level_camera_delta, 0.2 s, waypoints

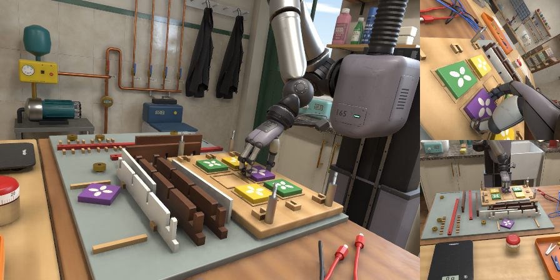R 135 215 603, -2 100 5, -81 2 -59, 51, tips 16 8 105, 17 72 105, 3 72 105, -9 34 55. Base. Camera 261, 3 25 97, 99 -12 0

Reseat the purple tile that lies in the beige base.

R500503502494500498485t500513499i500492500m500494499r500500500 B500500500
